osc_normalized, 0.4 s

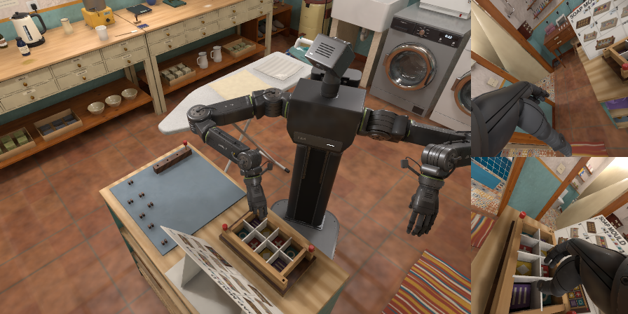R 463 -124 976, 3 2 -100, 80 59 4, 31, tips 12 18 104, 20 61 105, 5 61 105, -8 34 54, -18 32 49. L 418 343 1117, 0 0 -100, -100 0 0, 81, tips 13 10 103, 18 -89 104, 3 -90 105, -11 -90 102, -24 -88 86. Base. Camera 1139 77 1936, -66 -29 -70, -38 93 -2

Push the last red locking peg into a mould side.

[-0.123, -0.589, 0.000, -0.003, 0.000, -0.014, 0.22, 0.000, 0.000, 0.000, 0.000, 0.000, 0.000, 0.000, 0.000, 0.000, 0.000, 0.000, 0.000, -0.003, 0.006, 0.010, 0.000, -0.002, 0.001, 0.000, 0.000, 0.000, -1.00, 0.000, 0.000, 0.000, 0.000, 0.000, 0.000, 0.000, 0.000, 0.000, 0.000, 0.000, 0.000, 0.000, 0.000, 0.000, 0.000, 0.000, 0.000]
